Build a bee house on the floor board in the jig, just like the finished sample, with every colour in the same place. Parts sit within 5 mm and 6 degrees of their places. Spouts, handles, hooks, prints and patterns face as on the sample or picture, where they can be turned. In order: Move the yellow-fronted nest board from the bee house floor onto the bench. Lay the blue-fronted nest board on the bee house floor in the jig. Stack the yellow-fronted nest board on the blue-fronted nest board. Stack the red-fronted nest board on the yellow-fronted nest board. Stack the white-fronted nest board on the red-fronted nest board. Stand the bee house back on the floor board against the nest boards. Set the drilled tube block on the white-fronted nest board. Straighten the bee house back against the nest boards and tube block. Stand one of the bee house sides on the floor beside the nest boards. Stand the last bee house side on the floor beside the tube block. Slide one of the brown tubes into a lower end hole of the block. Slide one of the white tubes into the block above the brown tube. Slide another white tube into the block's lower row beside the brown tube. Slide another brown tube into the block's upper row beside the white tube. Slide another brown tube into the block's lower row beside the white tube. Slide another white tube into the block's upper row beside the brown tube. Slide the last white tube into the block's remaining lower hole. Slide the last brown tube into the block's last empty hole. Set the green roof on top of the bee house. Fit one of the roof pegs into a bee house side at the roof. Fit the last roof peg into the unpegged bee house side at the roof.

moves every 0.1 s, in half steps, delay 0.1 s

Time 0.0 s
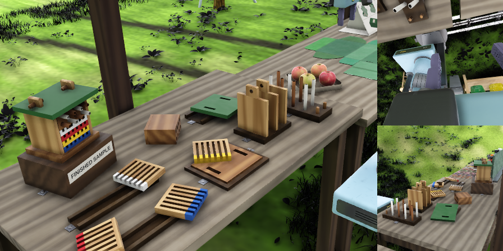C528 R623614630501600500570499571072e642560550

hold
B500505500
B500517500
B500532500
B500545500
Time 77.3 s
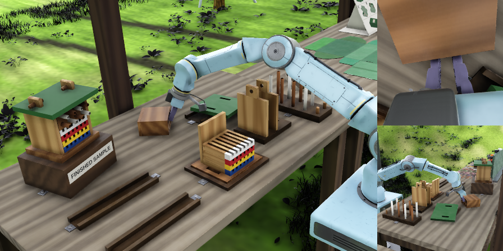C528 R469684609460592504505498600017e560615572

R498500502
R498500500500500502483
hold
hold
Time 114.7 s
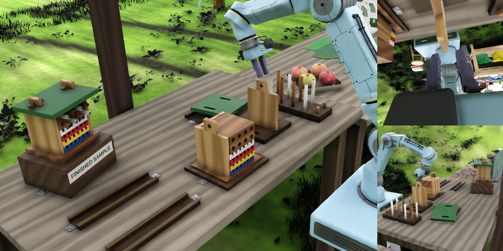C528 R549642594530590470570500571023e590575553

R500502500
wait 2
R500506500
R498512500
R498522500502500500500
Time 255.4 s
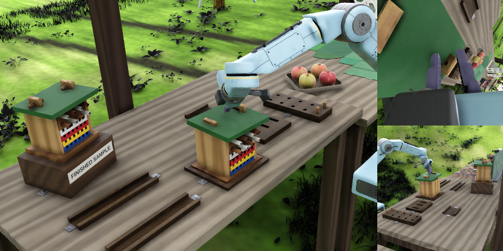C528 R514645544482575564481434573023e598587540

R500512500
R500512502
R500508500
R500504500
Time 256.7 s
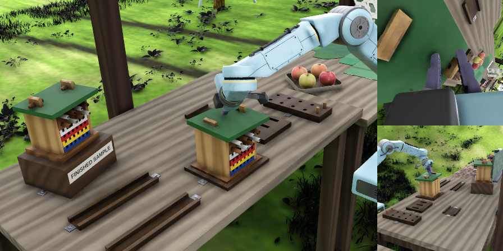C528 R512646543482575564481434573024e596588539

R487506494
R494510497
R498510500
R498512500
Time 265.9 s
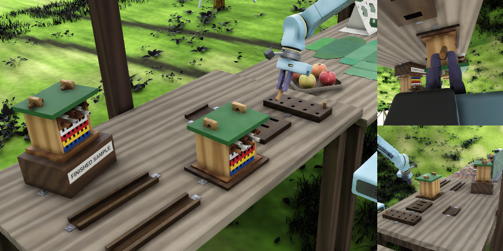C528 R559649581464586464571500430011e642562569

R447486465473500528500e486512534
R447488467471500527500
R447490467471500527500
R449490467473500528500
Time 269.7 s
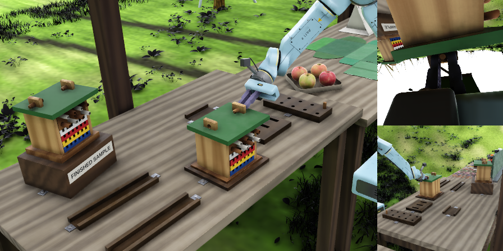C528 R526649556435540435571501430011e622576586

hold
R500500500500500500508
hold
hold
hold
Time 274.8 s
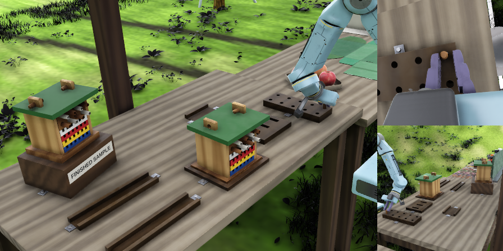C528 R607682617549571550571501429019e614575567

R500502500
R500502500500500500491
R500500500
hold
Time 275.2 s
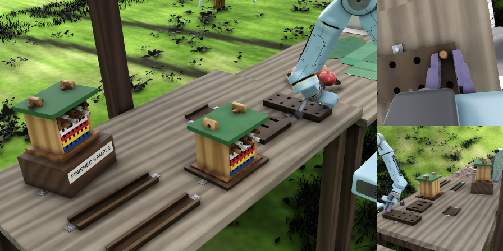C528 R607683616549571550571501429017e613575567

R500500500500500500497
hold
hold
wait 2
R500492500
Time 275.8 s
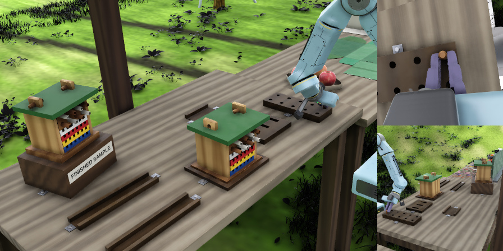C528 R607683617549571550571501429011e613575567

R500482500
R500464498
R495448495498500502500
R478438484492500509500
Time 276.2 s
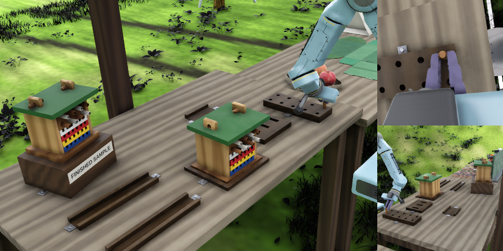C528 R607677616549571550571501429011e617573566

R458438471487500514500
R438442459481500519500
R423450450476500524500
R416452445473500528500
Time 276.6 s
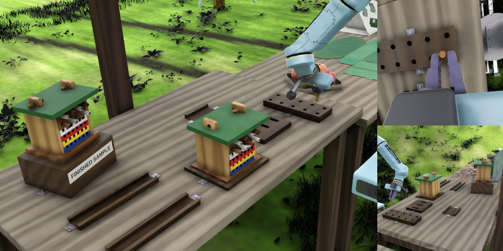C528 R596664609540582541571501429011e628566562

R414454443471500527500
R416454443471500527500
R415454441473500528500
R415452439473500528500
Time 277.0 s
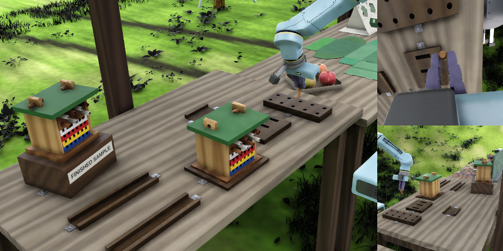C528 R578653596521595522571501429011e634564561

R413452438471500527500
R415454439471500527500
R415456437473500528500
R414458435473500528500
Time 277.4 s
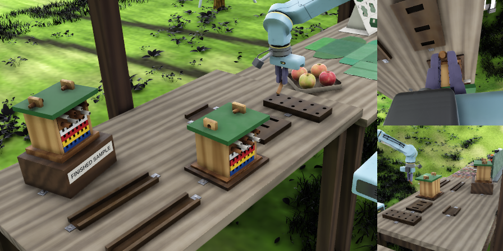C528 R559643583501600502571501429011e634564561

R414462435471500527500
R414472433471500527500
R416482433473500528500
R416492431473500528500e471516515
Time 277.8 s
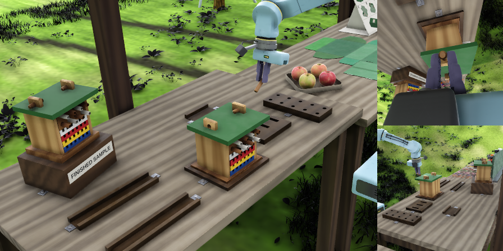C528 R539635566479595479571501430011e628566562

R418504431471500527500
R426518437471502527500
R430530435471502527500
R437540441473502526500
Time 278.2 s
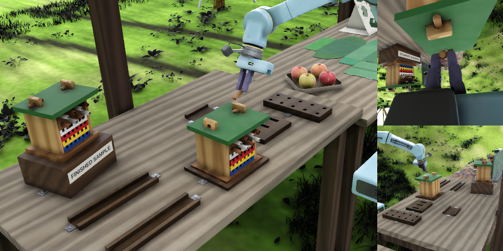C528 R524636553462585462571500429011e623569565

R446544448476500524500
R458542458482500519500
R469540470488502512500
R481528481
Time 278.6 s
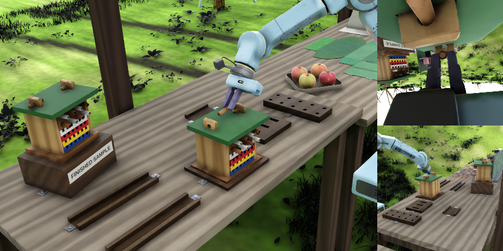C528 R513646542450570450571500429011e613576570

R491518490
R497508495
hold
hold
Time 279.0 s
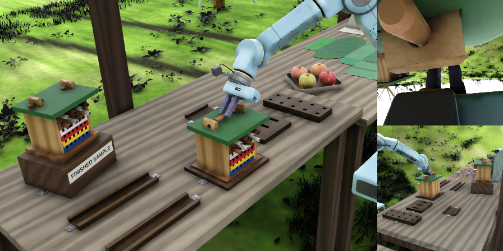C528 R511648541449570449571500429011e612577571

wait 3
R498502500502498500500
R494506499504498499500
R492506499
R493504495502500498500
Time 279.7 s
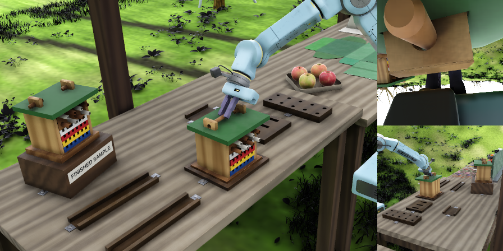C528 R511649541450571450571501430011e611578570

R493504495
R491502492
R491502492
R493500491500500502500
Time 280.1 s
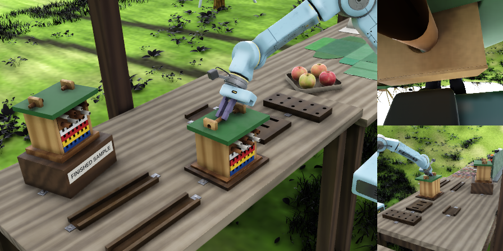C528 R509649539450572451571501430011e609579569

R493502493
R493502495498500502500
R491502492
R493500493
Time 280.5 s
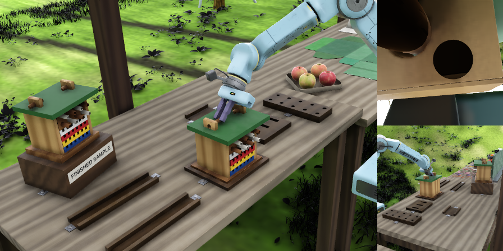C528 R507650537450570450571501430011e607580568

R493500493
R493500493
R491500492
R491500490
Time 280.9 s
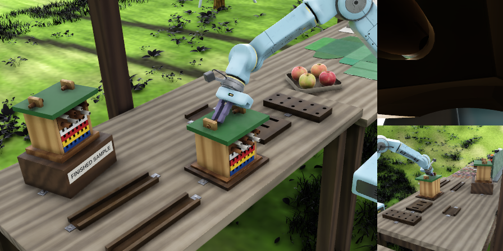C528 R506650536450570450571501430011e606580568

R493500493
R493500493498500502500
R493500493
hold
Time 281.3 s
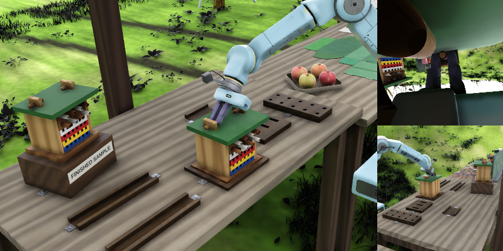C528 R504650534449570449571501430011e605581567

R498500498
hold
hold
hold
R500500500500500500508
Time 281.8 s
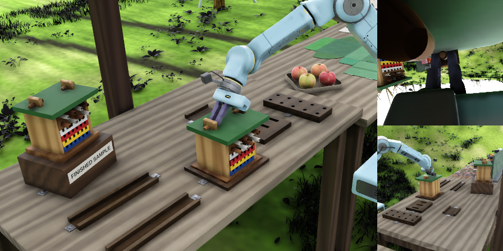C528 R504650534449570449571501430011e605582567

hold
hold
hold
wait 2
R500494502
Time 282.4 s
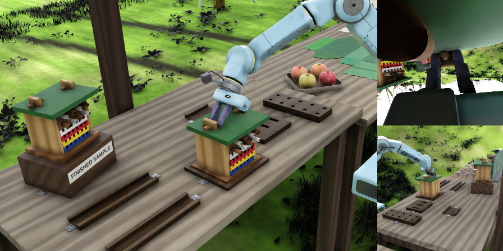C528 R504650534449570449571501430019e605582567

R502488502
R507476505
R513462508
R523446508
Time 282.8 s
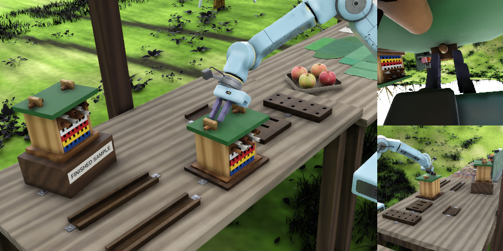C528 R505645535449570449571501430019e607579566

R532438505500500500531
R536434504
R536434502
R535438500
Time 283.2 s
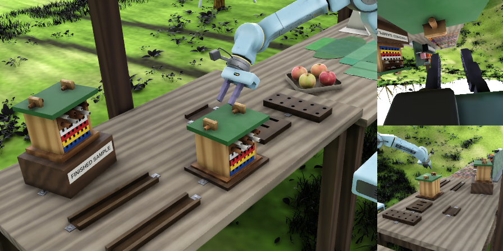C528 R512631536449569449571501430043e617572564

R531444499
R520460499
R512476500
R506490501
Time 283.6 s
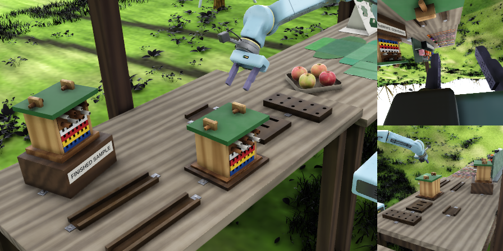C528 R517621536449570449571501430050e624568562

hold
R500500500
hold
hold
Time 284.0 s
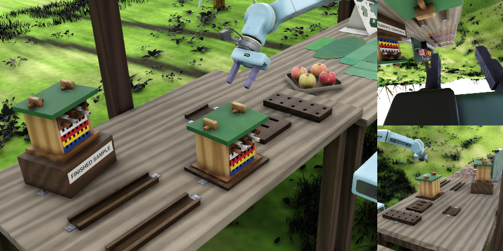C528 R518621536449570449571501430050e624568562

hold
hold
hold
hold
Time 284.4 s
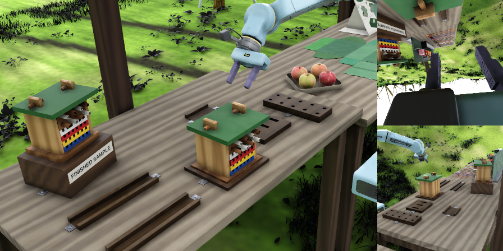C528 R518621536449570449571501430050e624568562

hold
hold
hold
hold
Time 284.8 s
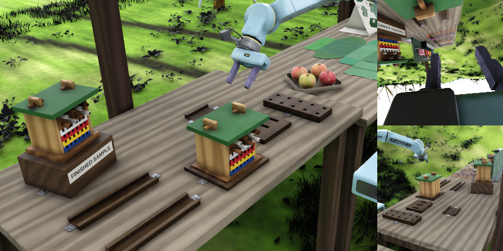C528 R518621536449570449571501430050e624568562

done
